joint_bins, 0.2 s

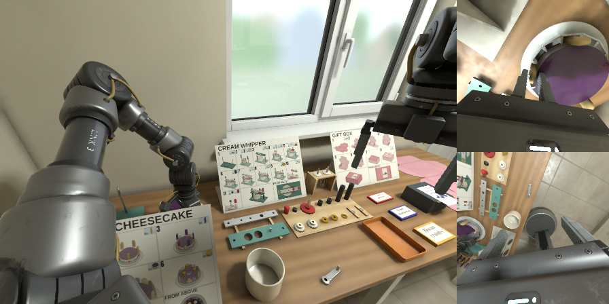R joints 150 -13 -144 73 -28 74 -170, 527 1 1168, 0 0 -100, 0 -100 0, 110. L joints -42 130 4 121 -38 6 -49, 390 472 819, 0 0 -100, 17 99 -1, 22. Torso joints 634. Base. Camera 120 59 1358, 67 57 -47, 64 -77 0

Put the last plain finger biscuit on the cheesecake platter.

128 128 128 128 128 128 128 255 131 128 127 128 127 130 128 50 128 128 128 128
